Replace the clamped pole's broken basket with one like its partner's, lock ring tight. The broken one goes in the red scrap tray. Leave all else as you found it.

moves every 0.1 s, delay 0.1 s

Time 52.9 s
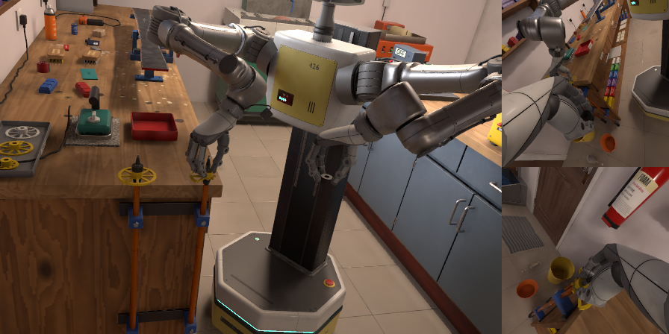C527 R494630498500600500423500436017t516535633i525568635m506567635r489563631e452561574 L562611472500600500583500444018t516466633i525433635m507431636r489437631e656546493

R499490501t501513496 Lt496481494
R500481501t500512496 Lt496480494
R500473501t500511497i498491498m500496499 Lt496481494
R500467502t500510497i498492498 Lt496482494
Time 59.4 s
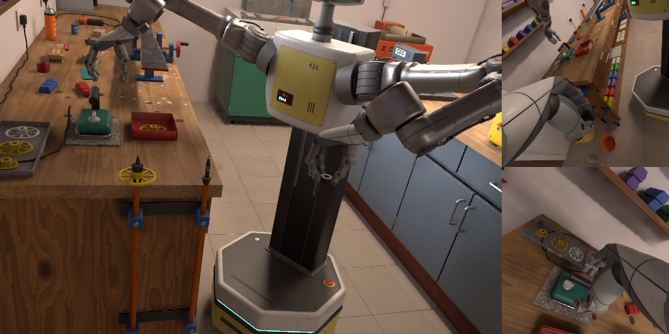C527 R410600565501600501401501485056t513514634i525587636m506587636r489587631e427548657 L562611472500600500583500444018t516467633i525433635m507431636r489437631e656546493

R453505467499495502500 Lt492482494
R454510467499496502500 Lt492482494
R455516468499496501500 Lt492482494
R456522469499495501500 Lt492482494
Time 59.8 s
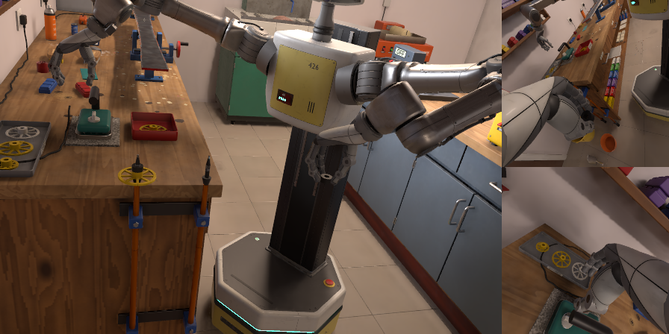C527 R392602550501600501402501479056t513514634i525587636m506587636r489587631e425551645 L562611472500600500583500444018t516467633i525433635m507431636r489437631e656546493

R458529471499495502500 Lt492482494
R461534472499496502500 Lt492482494
R463537473499496501500 Lt492482494
R465537475499496501500 Lt492482494
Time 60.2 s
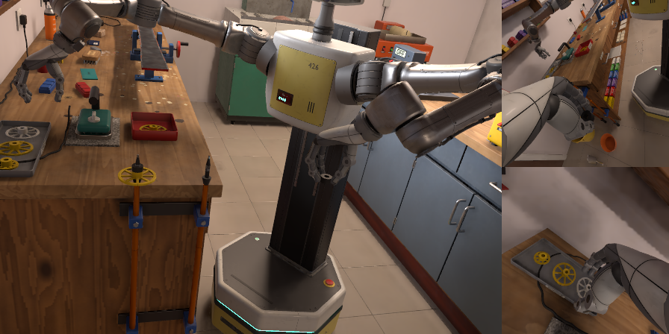C527 R375614537501600501404501472056t513514634i525587636m506587636r489587631e424559631 L562611472500600500583500444018t516467633i525433635m507431636r489437631e656546493

R469533478499496502500 Lt492482494
R477526483499497502500 Lt492482494
R486518490499498502500 Lt492482494m500508497
R492511495499499501500 Lt492482494
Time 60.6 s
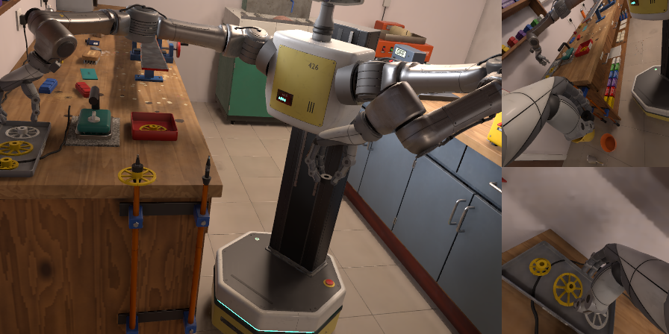C527 R363626528501600501405501467056t513514634i525587636m506587636r489587631e425569617 L562611472500600500583500444018t516467633i525433635m507431636r489437631e656546493

R496506498 Lt492482494
R498503499 Lt492482494
R499502499 Lt492482494
Lt492482494
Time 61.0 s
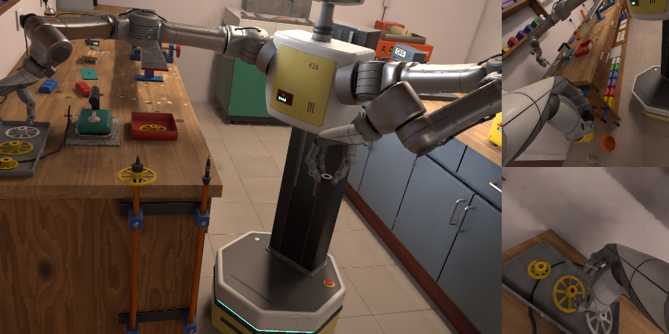C527 R361628527501600500406501467056t513514634i524587636m506587636r489587631e426572614 L562611472500600500583500444018t516467633i525433635m507431636r489437631e656546493

R501500501 Lt492482494
Lt492482494
Lt492482494
Lt492482494
Rt500503500i500499500m500498500r500499500 Lt492482494
